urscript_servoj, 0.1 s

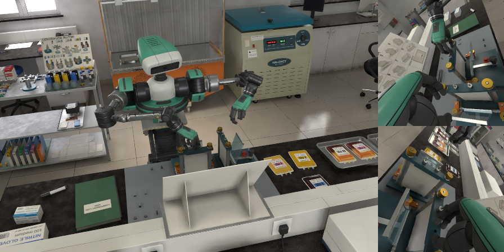R joints 101 26 -84 95 96 -61 -6, 479 75 222, 2 -3 -100, 26 97 -2, 18, tips 15 31 124, 24 63 125, 6 63 125, -10 41 61, -22 40 55. L joints 120 86 -89 103 121 -84 -37, 428 342 314, 0 0 -100, -50 86 0, 34, tips 15 -22 124, 24 -72 125, 6 -71 125, -10 -40 66, -21 -39 59. Torso joints 240. Base. Camera 1816 -171 1187, -84 15 -52, 21 98 -4
servoj([1.7605, 0.4454, -1.4687, 1.6605, 1.6669, -1.0659, -0.1018]) # right
rq_move(208) # right
set_thumb([0.015, 0.031, 0.124]) # right
set_index([0.024, 0.063, 0.125]) # right
set_middle([0.006, 0.063, 0.125]) # right
set_ring([-0.010, 0.041, 0.061]) # right
set_little([-0.022, 0.040, 0.055]) # right
servoj([2.1023, 1.4966, -1.5524, 1.8041, 2.1036, -1.4591, -0.6495]) # left
rq_move(164) # left
set_thumb([0.015, -0.022, 0.124]) # left
set_index([0.024, -0.072, 0.125]) # left
set_middle([0.006, -0.071, 0.125]) # left
set_ring([-0.010, -0.040, 0.066]) # left
set_little([-0.021, -0.039, 0.059]) # left
set_torso([0.240])
set_base([0.000, 0.000, 0.0000])

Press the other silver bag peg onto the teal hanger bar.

servoj([1.7510, 0.4573, -1.4451, 1.6553, 1.6962, -1.0645, -0.1170]) # right
rq_move(215) # right
set_thumb([0.015, 0.032, 0.124]) # right
set_index([0.024, 0.060, 0.125]) # right
set_middle([0.006, 0.061, 0.125]) # right
set_ring([-0.010, 0.041, 0.066]) # right
set_little([-0.021, 0.039, 0.060]) # right
set_thumb([0.016, -0.021, 0.125]) # left
set_ring([-0.010, -0.041, 0.065]) # left
